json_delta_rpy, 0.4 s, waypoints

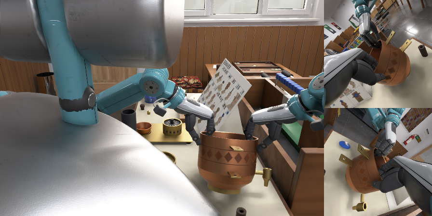R 615 -10 164, -3 14 -99, -18 97 14, 0, tips 16 41 123, 23 55 125, 6 55 125. L 539 118 163, 10 -8 -99, -77 63 -13, 0, tips 16 -39 124, 24 -52 125, 8 -52 126. Base. Camera 29 -243 529, 64 65 -40, 71 -70 -1

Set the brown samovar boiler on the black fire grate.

{"right": {"position": {"x": 0.4, "y": -0.2, "z": 13.9}, "rotation": {"roll": 0.2, "pitch": -0.2, "yaw": 0.0}, "grip": 0.01, "thumb": {"thumb_x": 2.8, "thumb_y": 22.7, "thumb_z": -11.2}, "index": {"index_x": -2.4, "index_y": -11.4, "index_z": -4.8}, "middle": {"middle_x": -1.2, "middle_y": -12.6, "middle_z": -7.0}}, "left": {"position": {"x": 0.0, "y": -0.2, "z": 13.5}, "rotation": {"roll": 0.0, "pitch": -0.2, "yaw": 0.0}, "thumb": {"thumb_x": 2.4, "thumb_y": -24.1, "thumb_z": -11.1}, "index": {"index_x": -2.7, "index_y": 11.6, "index_z": -5.0}, "middle": {"middle_x": -3.2, "middle_y": 12.7, "middle_z": -7.9}}}
